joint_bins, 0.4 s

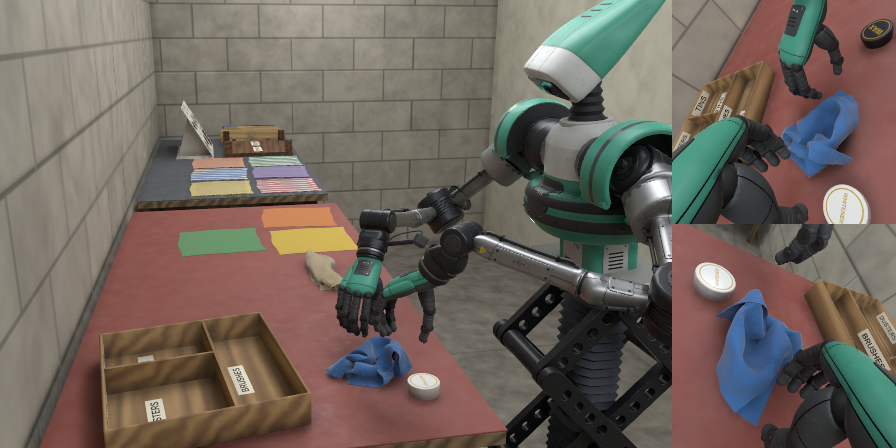R joints 43 30 -51 102 52 -66 -8, 473 -10 54, 0 0 -100, 52 85 0, 43, tips 15 18 124, 21 75 125, 4 76 125, -13 76 121, -27 79 109. L joints 34 63 -36 123 66 -62 2, 438 173 123, 0 1 -100, -71 70 0, 50, tips 15 -14 124, 21 -79 125, 4 -79 125, -13 -80 122, -28 -82 109. Torso joints 278. Base. Camera 741 1238 641, -15 -95 -28, -99 16 0

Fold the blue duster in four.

126 128 127 126 127 131 127 113 128 128 128 128 128 128 128 128 128 128 128 128 128 128 128 128 128 128 128 128 128 128 134 128 128 128 128 128 128 128 128 128 128 128 128 128 128 128 128 128 128 128
